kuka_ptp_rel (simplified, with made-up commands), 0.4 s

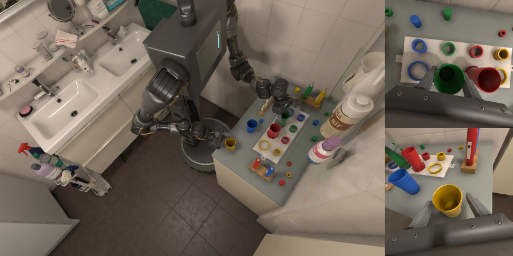R joints -38 15 -20 127 11 -33 -1, 311 -189 56, 78 20 -59, 25 -97 0, 80. L joints 16 -1 -36 100 40 -92 -23, 525 77 83, 37 -13 -92, -33 -94 -1, 57. Torso joints 883. Base. Camera 470 -590 1093, -34 34 -88, 87 47 -16

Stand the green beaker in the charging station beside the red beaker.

R: PTP_REL {A1 0.00, A2 -0.13, A3 -0.04, A4 0.02, A5 0.07, A6 -0.06, A7 -0.20}
L: PTP_REL {A1 -0.31, A2 -0.32, A3 0.51, A4 -0.31, A5 -0.17, A6 0.51, A7 -0.40}
L: GRIP(54.0)
